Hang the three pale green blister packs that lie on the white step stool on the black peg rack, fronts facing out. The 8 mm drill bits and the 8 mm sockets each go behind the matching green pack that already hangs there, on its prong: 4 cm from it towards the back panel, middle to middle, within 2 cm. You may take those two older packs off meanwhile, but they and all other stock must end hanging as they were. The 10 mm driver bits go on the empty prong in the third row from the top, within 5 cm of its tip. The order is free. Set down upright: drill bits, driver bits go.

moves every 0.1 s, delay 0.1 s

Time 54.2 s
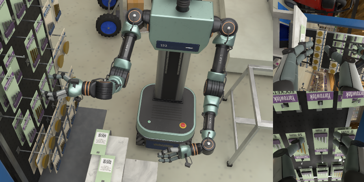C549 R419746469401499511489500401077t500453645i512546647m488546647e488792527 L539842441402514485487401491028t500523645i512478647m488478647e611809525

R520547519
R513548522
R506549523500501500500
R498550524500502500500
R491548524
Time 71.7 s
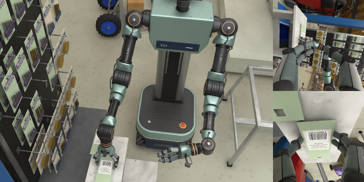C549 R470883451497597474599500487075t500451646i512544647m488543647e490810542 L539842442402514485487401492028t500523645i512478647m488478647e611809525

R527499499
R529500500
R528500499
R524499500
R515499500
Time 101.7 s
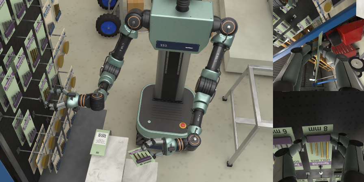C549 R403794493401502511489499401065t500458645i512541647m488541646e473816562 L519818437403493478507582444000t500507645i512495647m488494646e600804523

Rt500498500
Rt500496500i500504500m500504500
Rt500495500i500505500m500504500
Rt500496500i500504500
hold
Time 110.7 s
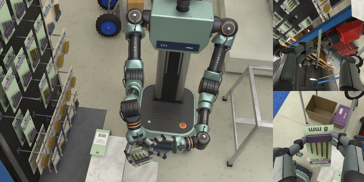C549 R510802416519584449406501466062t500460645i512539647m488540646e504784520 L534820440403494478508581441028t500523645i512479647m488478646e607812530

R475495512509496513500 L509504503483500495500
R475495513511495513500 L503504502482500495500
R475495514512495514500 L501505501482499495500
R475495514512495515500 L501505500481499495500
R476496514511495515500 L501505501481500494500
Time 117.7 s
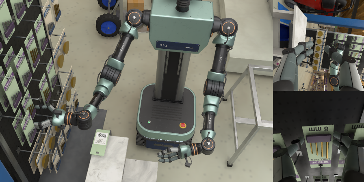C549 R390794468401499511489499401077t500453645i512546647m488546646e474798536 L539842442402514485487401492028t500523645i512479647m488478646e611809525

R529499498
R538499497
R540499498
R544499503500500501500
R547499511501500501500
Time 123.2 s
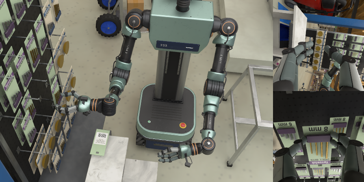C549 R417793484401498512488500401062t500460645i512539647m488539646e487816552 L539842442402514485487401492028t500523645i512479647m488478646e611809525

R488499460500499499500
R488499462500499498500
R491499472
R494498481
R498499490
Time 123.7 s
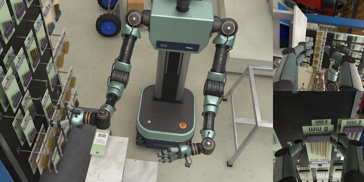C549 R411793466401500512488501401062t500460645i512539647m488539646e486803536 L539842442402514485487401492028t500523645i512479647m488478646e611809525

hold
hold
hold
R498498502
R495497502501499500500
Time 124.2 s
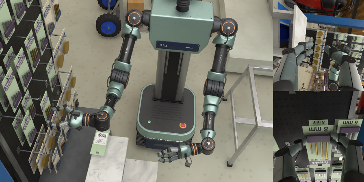C549 R411793465401500512488501401062t500460645i512539647m488539646e486803536 L539842442402514485487401492028t500523645i512479647m488478646e611809525

R492497502
R490498502500500500500
R489498503
R488498503
R488498503
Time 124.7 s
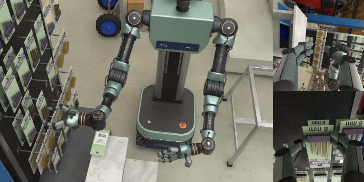C549 R406793466401500511489501401062t500460645i512539647m488539646e483802536 L539842442402514485487401492028t500523645i512479647m488478646e611809525

R489498503
R494498502
R498498501
hold
hold
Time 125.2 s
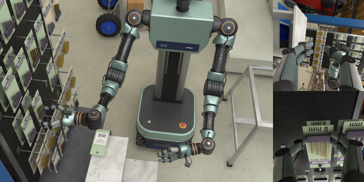C549 R401793466401500511489501401062t500460645i512539647m488539646e480801536 L539842442402514485487401492028t500523645i512479647m488478646e611809525

R500500501
R498501501
R497501502500501501500
R497501502t500509499i500493499m500493499
Rt500503500i500497500m500498500
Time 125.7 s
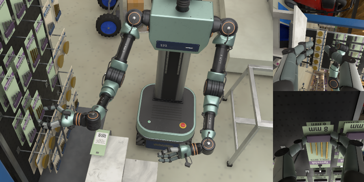C549 R400794466401500512488501401062t500460645i512539647m488539646e480801536 L539842442402514485487401492028t500523645i512479647m488478646e611809525

R500499501t500499500i500501500m500501500
Rt500498500i500502500m500502500
Rt500498500i500503500m500503500
Rt500498500
Rt500496500i500504500m500504500
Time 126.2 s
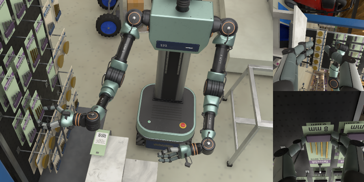C549 R400794466401499512488501401067t500458645i512542647m488542646e480800536 L539842442402514485487401492028t500523645i512479647m488478646e611809525

Rt500495500i500504500m500504500
hold
hold
hold
hold
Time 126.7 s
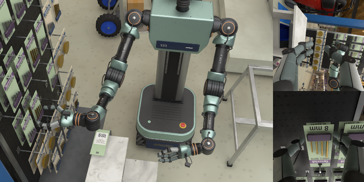C549 R400794466401499512488501401076t500453645i512546647m488546646e480800536 L539842442402514485487401492028t500523645i512479647m488478646e611809525

R515500500
R528502498499499499500
R531512496499495494500
R525522497498491490500
R521529498497489487500
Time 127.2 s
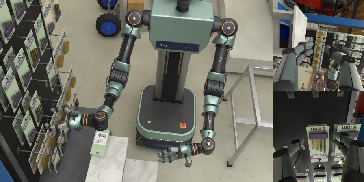C549 R411800465400508505495500400076t500453645i512546647m488546646e486806539 L539842442402514485487401492028t500523645i512479647m488478646e611809525

R519530498497488487500t500504500i500496500m500496500
R520529497496487487500t500512500i500488500m500488500
R522527498496486487500t500512500m500488500
R524522499496486488500t500512500i500488500m500488500
R527520499496486488500t500512500i500488500m500488500
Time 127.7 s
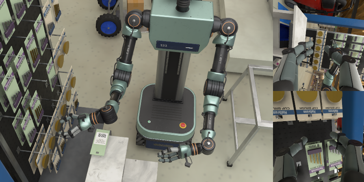C549 R423816463407531480518492402053t500464646i512535647m488535647e490816551 L539842442402514485487401492028t500523645i512479647m488478646e611809525

R528516499495486488500t500512500i500488500m500488500
R530515500495485488500t500512500i500488500m500488500
R531513501495485489500t500503499i500497499m500498499
R532511502494485490500t500506498i500495499m500495499
R532510502494485491500t500501500i500499500m500499500
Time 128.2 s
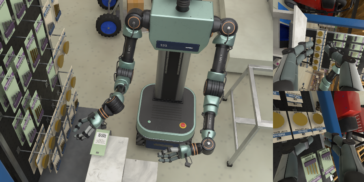C549 R437823462422544456539479410029t500477645i512523646m488523646e492822561 L539842442402514485487401492028t500523645i512479647m488478646e611809525

R532511502493485491500t500506499i500496499m500496499
R531512503493485491500t500508498i500494499m500494499
R531513504492485491500t500500501i500499500m500500501
R531514505491485491500t500502500i500497500m500498500
R530515506491486491500t500496502i500502501m500501501
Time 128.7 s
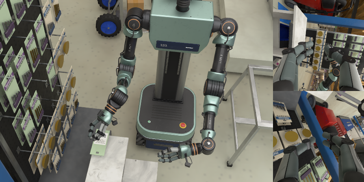C549 R457831462448548429558458430020t500482645i512518646m488519646e494827580 L539842442402514485487401492028t500523645i512479647m488478646e611809525

R529517507490486490500i500501501
R528518509490487489500
R525519512490489488500
R523522515489490487500
R520524519489492486500
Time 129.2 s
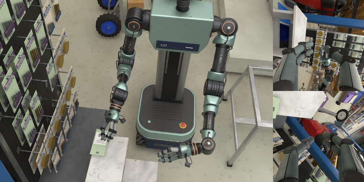C549 R472842467475541412559435453023t500480646i512519647m488519646e493828597 L539842442402514485487401492028t500523645i512479647m488478646e611809525

R516525522489493486500
R511524525489495485500
R507525529489496485500
R502523531490498486500
R498522533491499486500
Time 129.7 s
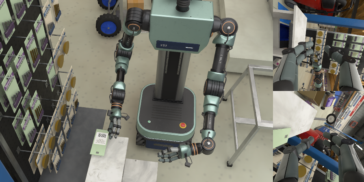C549 R477854479491528405544415471023t500480646i512519647m488519646e490825612 L539842442402514485487401492028t500523645i512479647m488478646e611809525

R495519535491501486500
R490519543490502485500
R487515547490503485500
R484513551490503486500
R482508549490504488500
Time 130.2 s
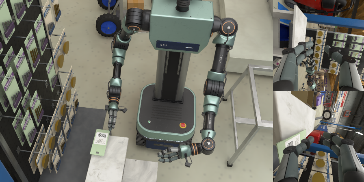C549 R473864501494513401517403486023t500480646i512519647m488519646e485818627 L539842442402514485487401492028t500523645i512479647m488478646e611809525

R481505549490505489500
R484502542492505491500
R487500532494504494500
R491499520496503497500
R497499508498501499500
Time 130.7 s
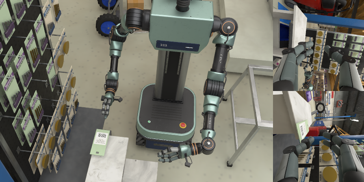C549 R463866523488501401500400499023t500480646i512519647m488519646e480810637 L539842442402514485487401492028t500523645i512479647m488478646e611809525

hold
R501499500
hold
hold
hold
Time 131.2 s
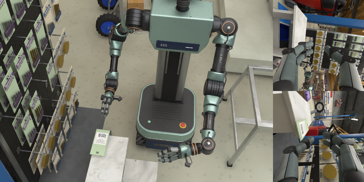C549 R463866524487500401500400500023t500480646i512519647m488519646e480810637 L539842442402514485487401492028t500523645i512479647m488478646e611809525

R500499499
hold
hold
R501502500
R501512498500501500500
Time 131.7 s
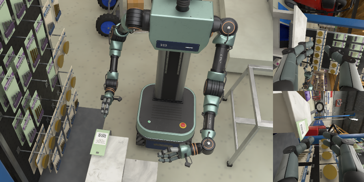C549 R463866523487500401500400500023t500480646i512519647m488519646e481810637 L539842442402514485487401492028t500523645i512479647m488478646e611809525

R500524495
R499532493500502500500
R499534491
R500528486500501500500
R499520481
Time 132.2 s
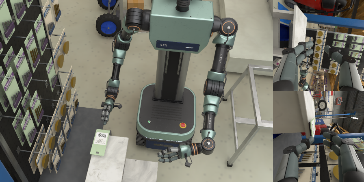C549 R463882519485500401500400500023t500480646i512519647m488519646e487820624 L539842442402514485487401492028t500523645i512479647m488478646e611809525

R497510479
R497503478
R497500480
R497499481
R498499489
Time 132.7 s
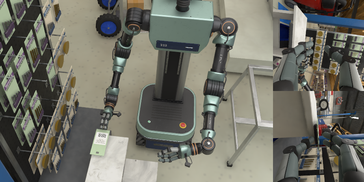C549 R461885508485500401500400500023t500480646i512519647m488519646e488823615 L539842442402514485487401492028t500523645i512479647m488478646e611809525

hold
hold
Rt500504500i500495500m500496500
Rt500505500
Rt500505500i500495500m500495500
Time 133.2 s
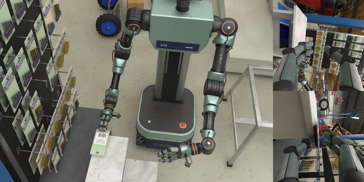C549 R461885506485500401500400500019t500481646i512518647m488518646e487824613 L539842442402514485487401492028t500523645i512479647m488478646e611809525

Rt500505500i500494500m500495500
Rt500505500i500495500m500495500
Rt500505500i500494500m500495500
Rt500505500i500494500m500495500
Rt500505500i500494500m500495500
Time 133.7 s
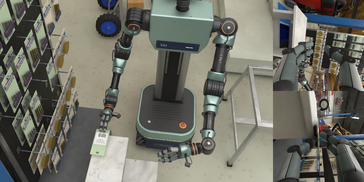C549 R461885506485500401500400500003t500490646i512509647m488510647e487824613 L539842442402514485487401492028t500523645i512479647m488478646e611809525

Rt500505500i500495500m500495500
Rt500501500i500499500m500495500
Rt500509496i500493497m500495498
Rt500516491i500487493m500490494
Rt500523487i500483491m500486492
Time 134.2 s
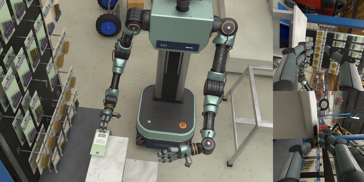C549 R461885506485500401500400500000t500491646i512506647m488507646e487824613 L539842442402514485487401492028t500523645i512479647m488478646e611809525

R500497500t500522487
R500488500t500523487
R500477501500501500500
R502467502500503500500
R505462502500504500500
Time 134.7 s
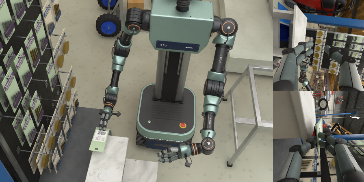C549 R461876506483501402500400499000t500491646i512506646m488506645e486821620 L539842442402514485487401492028t500523645i512479647m488478646e611809525

R510458503501505500500
R515456504502505499500
R523457501502502497500
R531457496502499496500
R535459489502496496500
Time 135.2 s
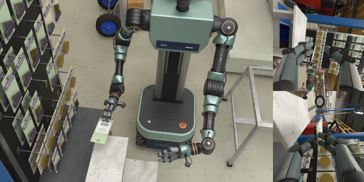C549 R471855507478506403495400495000t500491646i512506646m488506645e489815634 L539842442402514485487401492028t500523645i512479647m488478646e611809525

R535464483501493496500
R535467476500490496500
R534470471499489496500
R532474466499490497500
R530477463499490498500
